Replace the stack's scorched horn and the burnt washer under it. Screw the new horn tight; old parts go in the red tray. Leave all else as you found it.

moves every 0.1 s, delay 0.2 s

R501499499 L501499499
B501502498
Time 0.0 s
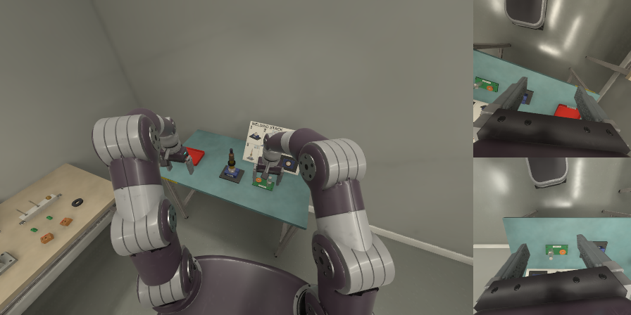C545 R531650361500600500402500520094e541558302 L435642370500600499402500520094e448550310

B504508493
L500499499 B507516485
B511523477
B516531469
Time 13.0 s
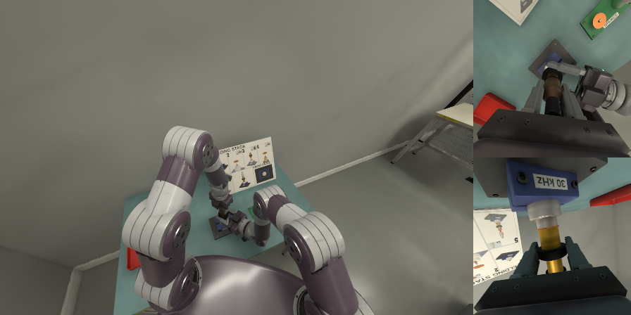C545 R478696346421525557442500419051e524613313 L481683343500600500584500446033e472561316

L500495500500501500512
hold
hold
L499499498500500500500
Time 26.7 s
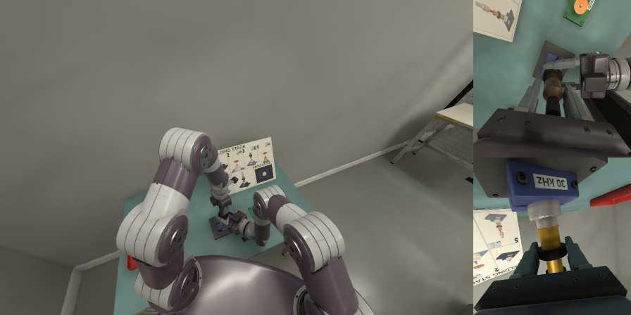C545 R478696346421525557442500419051e524613313 L482681343500600500558500418045e472560314

L500500499500545500500
L501499499500555500500
L500499499500557500500
L500499499501558500500
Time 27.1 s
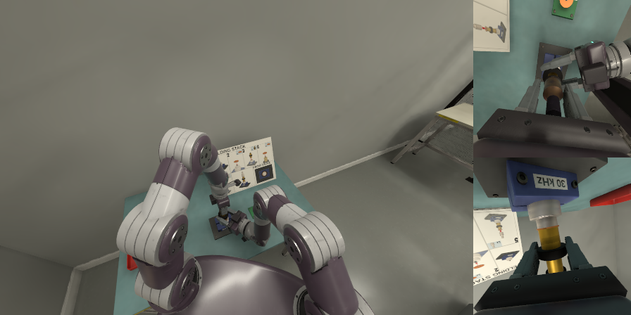C545 R478696346421525557442500419051e524613313 L482681343500600500519500402045e472560314

L500500499501558500500
L501500499500558500500
L500500499500558501500
L500499499500558500500
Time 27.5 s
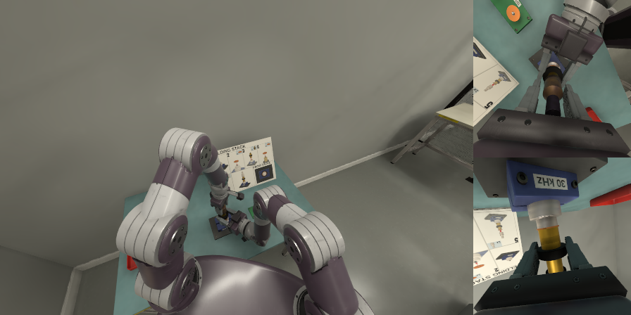C545 R478696346421525557442500419051e524613313 L482682343500600500432500427045e472561314

L500499498500558500500
L500500499500558500500
L500500499500558500500
L500500499500557500500
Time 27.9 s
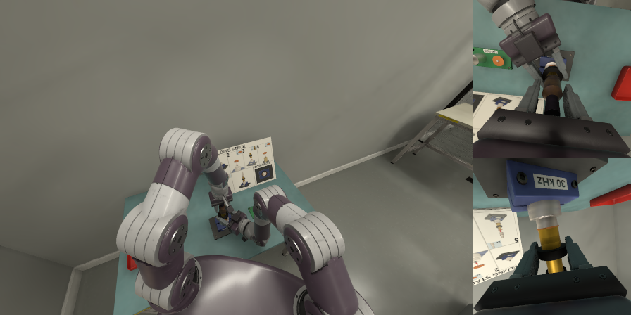C545 R478696346421525557442500419051e524613313 L482682343500600500400500502045e472561314

L500499498501557501500
L501499499501558501500
L501499499500557500500
L500500499500558500500
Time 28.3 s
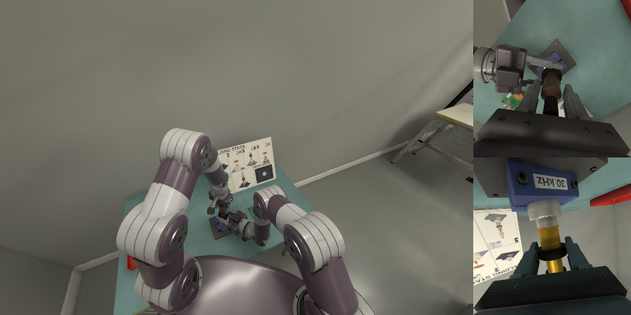C545 R478696346421525557442500419051e524613313 L482682343500600500434500575045e472561314

L500500499500557500500
L500500499501558500500
L500499499501558500500
L500499499500558500500e501499503
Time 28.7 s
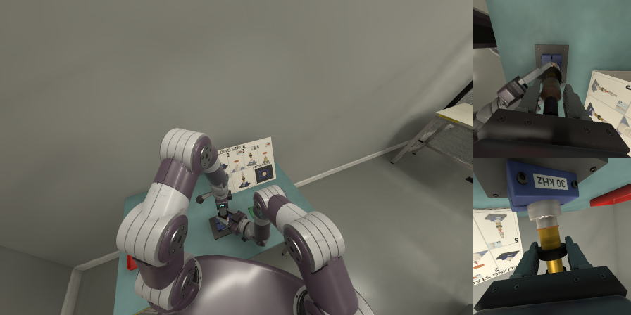C545 R478696346421525557442500419051e524613313 L482682343500600500511500599045e472561314

L500499499500558501500
L500500499501558500500
L500500499501554500500
L500499499500535500500
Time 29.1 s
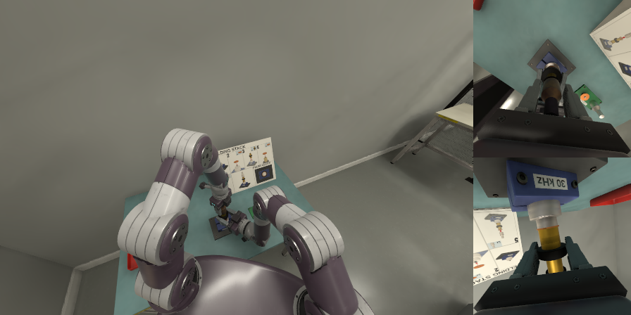C545 R478696346421525557441500419051e524614313 L481683343500600500575501566045e472562315

hold
hold
L501499499501499500460
L500499499501500500460
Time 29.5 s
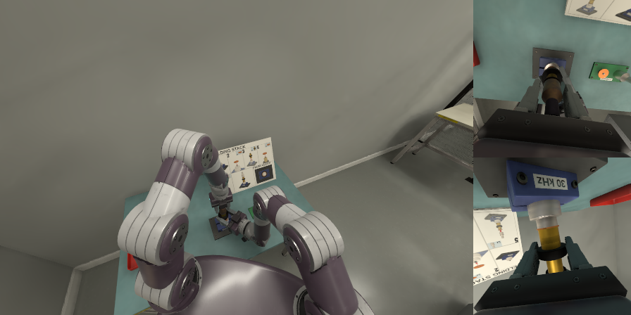C545 R478696346421525557441500419051e524614313 L481683343500600499595500530045e472562315

L500499498500500500463
hold
L500499499500496500500
L500499499500477500500
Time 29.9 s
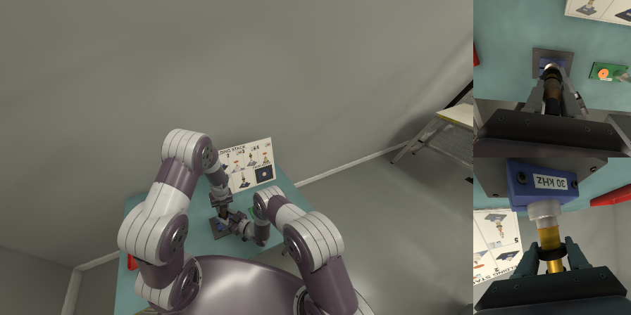C545 R478696346421525557441500419051e524614313 L482683343500600500595500531033e472562315

L500499499500456500500
L501499499500445500500
L501498499500443500500
L501498499500441499500
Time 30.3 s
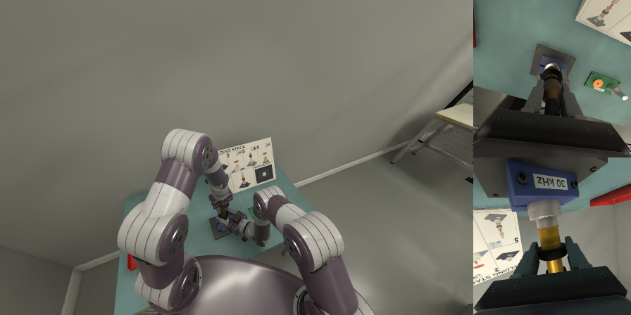C545 R478696346421525557441500419051e524614313 L481683343500600500568500574033e472562315

L501498499500442499500
L501498500500443499500
L501498500500442499500
L501498500500442499500
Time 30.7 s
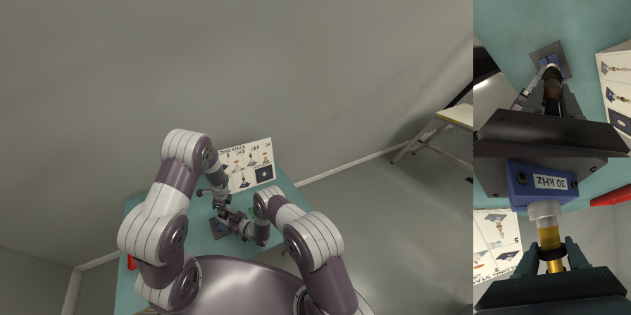C545 R478696346421525557441500419051e524614313 L481683343500600500501500600033e472562315

L501497501500443499500
L501497501500443499500
L501497501500443499500
L501497502500442499500
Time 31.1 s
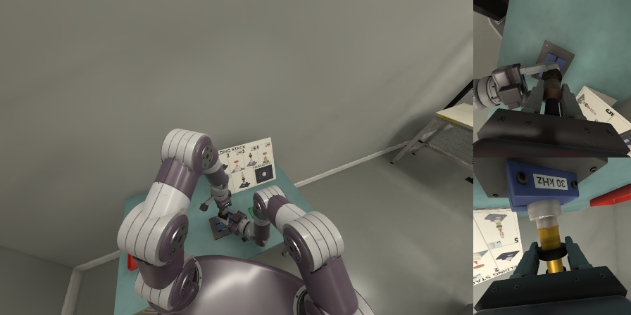C545 R478696346421525557442500419051e524614313 L481683343499600500426500568033e472562315

L501497502501442499500
L500496502501442499500
L500496502501442499500
L500496502501442500500
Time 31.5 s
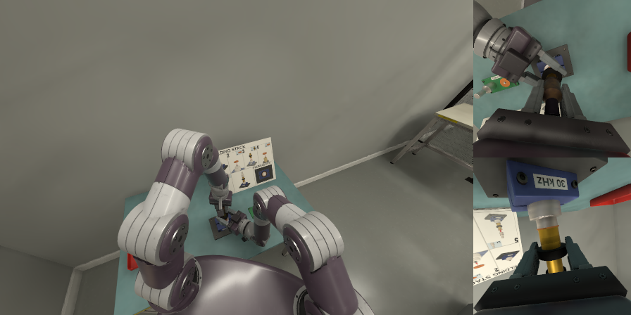C545 R478696346421525557442500419051e524614313 L482683343500600499402499481033e472562315

L499496502501442500500
L499496502501443500500
L499496501501442500500
L499495501501441500500
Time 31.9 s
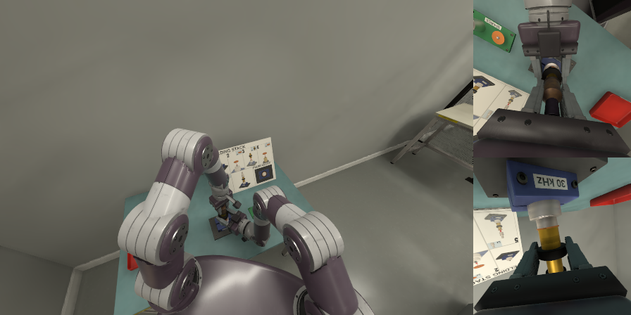C545 R478696346421525557442500419051e523614313 L482683343500600499448499415033e472562315

L499495501501442500500
L498495500501442500500
L498495500500446500500
L498495500500465500500
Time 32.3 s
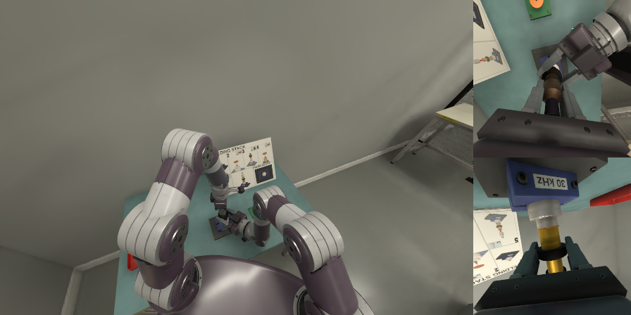C545 R478696346421525557442500419051e524614313 L482683343500600499528499404033e472561314

hold
L499495499500498500500
hold
hold
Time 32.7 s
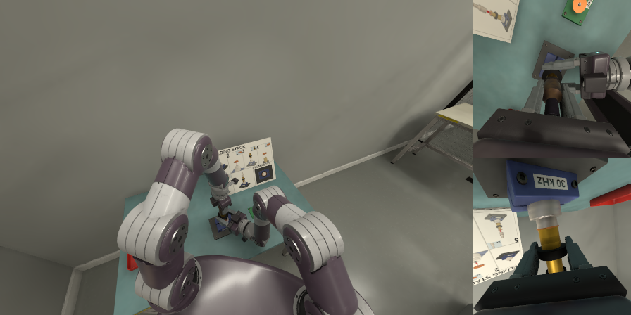C545 R478696345421525557442500419051e523614313 L482683343500600499556500417033e472561314

L499495499500500500512
hold
hold
hold
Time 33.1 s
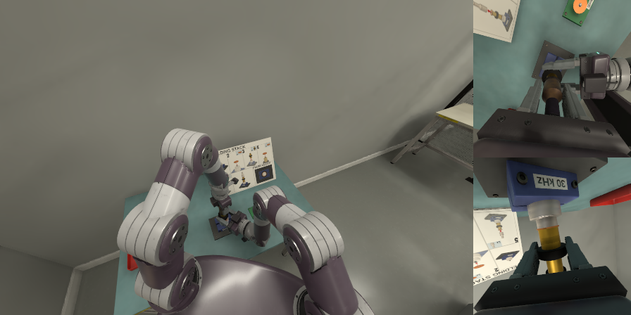C545 R478696346421525557442500419051e524614313 L482682343500600500557500418045e472561314

L500500500500504500500
L500500499501524500500
L500499499501544500500
L500499499500556500500
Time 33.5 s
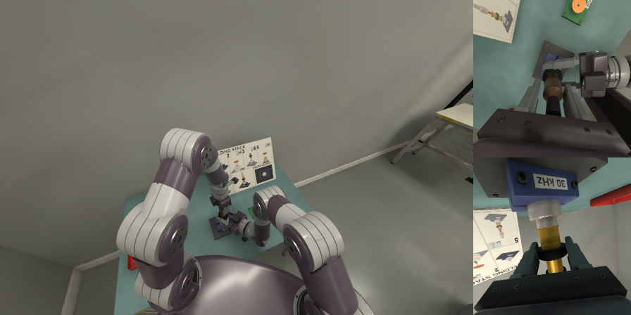C545 R478696346421525557442500419051e524614313 L482682343500600500546500411045e472561314

L500500499500557501500
L500500499500557501500
L501499499500557500500
L501499499500558500500
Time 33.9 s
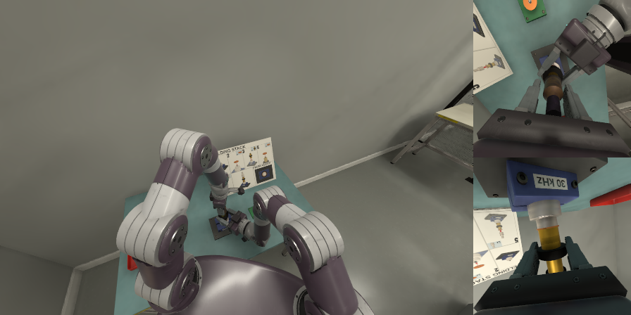C545 R478696346421525557442500419051e524614313 L481682343500600500467500406045e472561314

L500500499500557500500
L500500499500557500500
L500499499500558500500
L500499499500558500500
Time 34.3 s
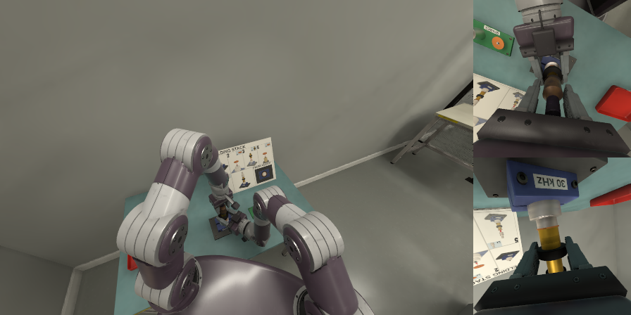C545 R478696346421525557442500419051e524614313 L482682343500600500408500461045e472561314

L500499499500557500500
L500500499500558500500
L500500499501558500500
L500500499501557500500
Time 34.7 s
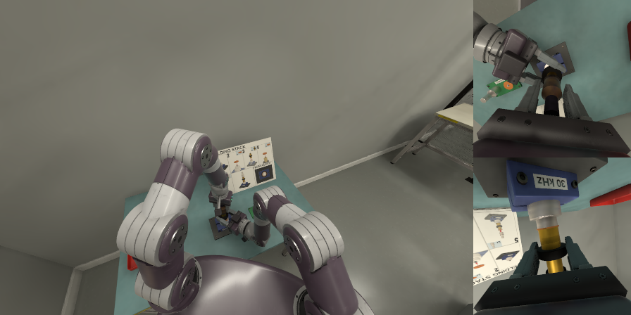C545 R478696346421525557442500419051e524614313 L482682343500600499409500542045e472561314

L501499499500557500500
L501499499500557501500
L500499499501557501500
L500499499501558500500
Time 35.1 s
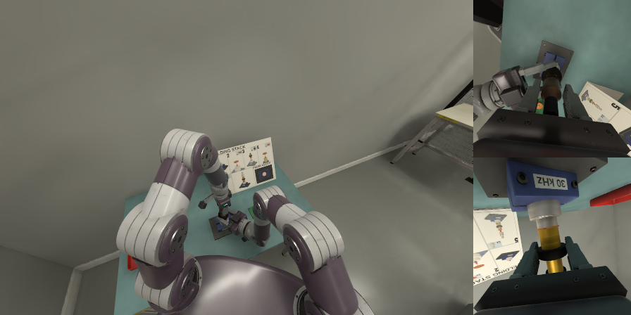C545 R478696346421525557442500419051e524614313 L482683343500600499470501595045e472561315

L500500499500558500500
L500500499500557500500
L500499499500557500500
L500499499501557500500
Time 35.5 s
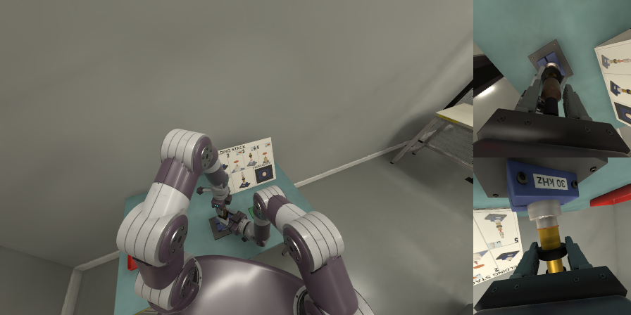C545 R478696346421525557442500419051e524614313 L482683343500600499550501586045e472562315

L501499499501553500500
L501500499500534500500
L500499499500514500500
hold
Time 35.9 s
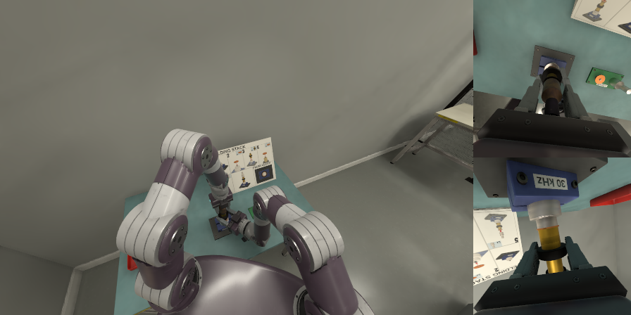C545 R478696346421525557442500419051e524614313 L482683343500600500594500533045e472562315

L500499499500500500460
L500500499500499500460
L500499499500499500467
hold
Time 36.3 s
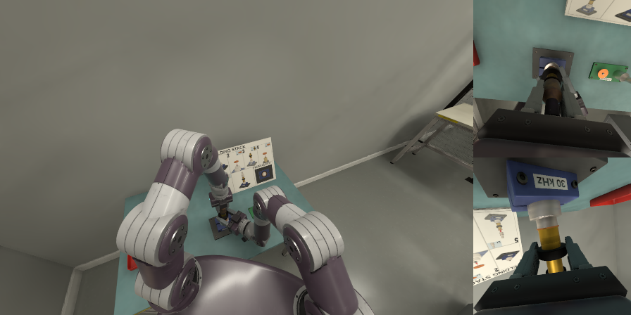C545 R478696346421525557442500419051e524614313 L481683343500600500595500531033e472562315

L500499499500496500500
L500499499500477500500
L500499499500456500500
L501499499500445500500
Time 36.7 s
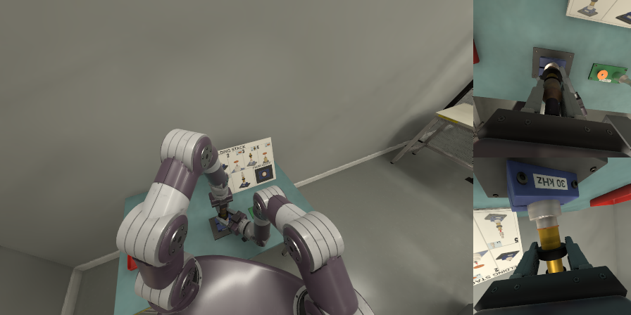C545 R478696346421525557442500419051e524614313 L481683343500600500590500543033e472562315

L501499499500443500500
L501499499500442500500
L501498499500442500500
L501498500500443500500
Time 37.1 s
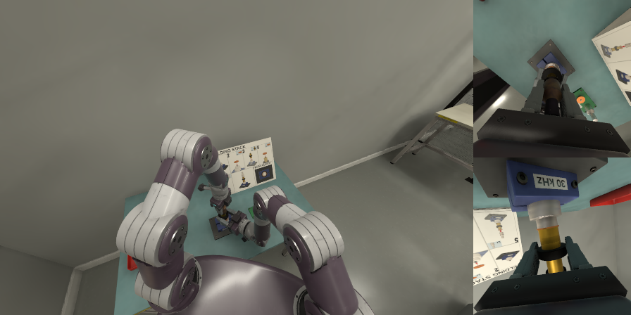C545 R478696346421525557441500419051e524614313 L481683343500600500530500595033e472562315

L502498500500443500500
L502498500500442500500
L502498501500442499500
L501498501500442499500
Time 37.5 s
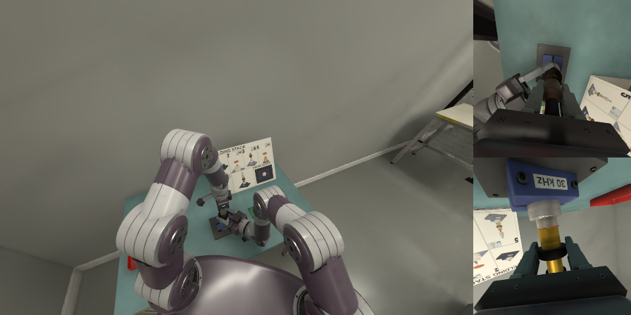C545 R478696346421525557442500419051e524614313 L481683343499600500451500587033e472561314

L501497501500442499500
L501497502500442499500
L501497502500442499500
L500497502500442499500
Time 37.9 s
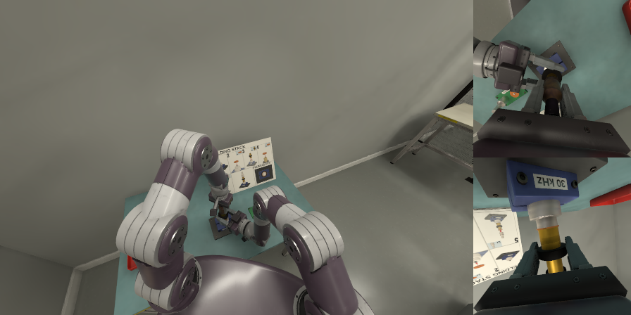C545 R478696346421525557442500419051e524614313 L481683343499600500402499521033e472561315

L500497502500442499500
L500496502501443499500
L499496502501443500500
L499496502501442500500
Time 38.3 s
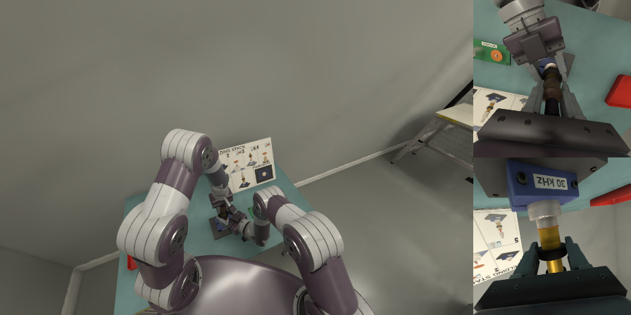C545 R478696346421525557442500419051e523614313 L482683343500600499418499442033e472561315

L499496501501441500500
L499496501501442500500
L498496501501442500500
L498495501501443500500
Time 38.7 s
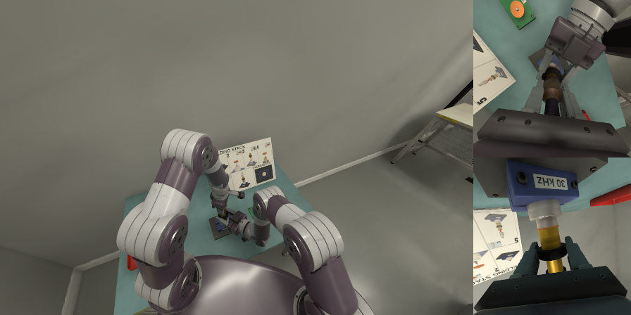C545 R478696346421525557442500419051e523614313 L482683343500600499489499401033e472561314

L499496500500446500500
L499498500500466501500
L499499499500487501500
hold
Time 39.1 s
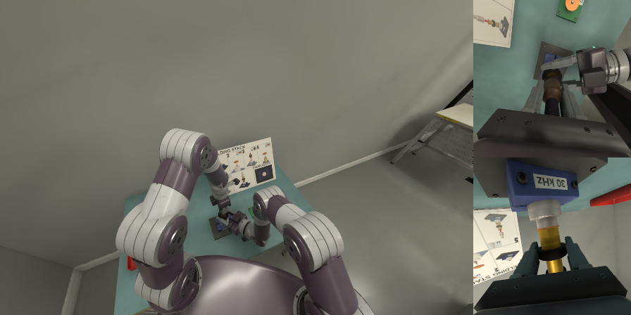C545 R478696346421525557442500419051e524614313 L482682343500600499557499418033e472561314

hold
L499495499e498501493
L499491499e497498490
L500486499e497494489
L501483499500500500500e497490490
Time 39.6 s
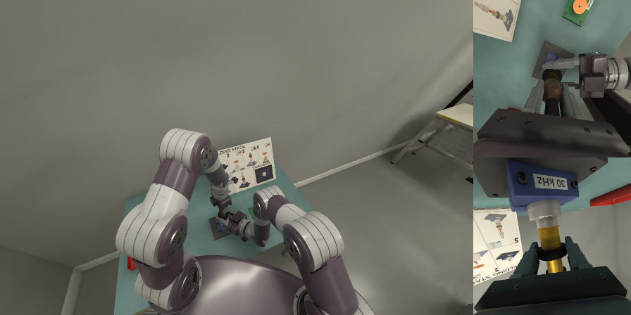C545 R478695346421525557442500419051e524612313 L482680343500600500557500418033e471559311

L501482498e497491490
L500484498e497492491
L500489499e498495495
L500494499e499498498
